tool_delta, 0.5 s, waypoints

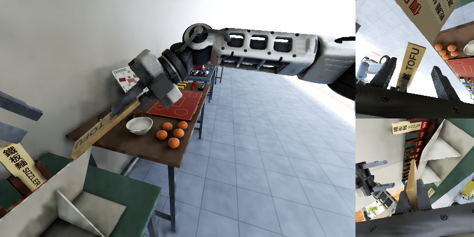R -117 133 253, -77 56 -32, 52 83 21, 10. L -257 124 193, 62 74 27, -44 4 90, 66. Base. Camera 498, 0 51 86, 100 0 0

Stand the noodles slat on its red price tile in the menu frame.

R499472471500500500491 L624493406491521474500 B500500500
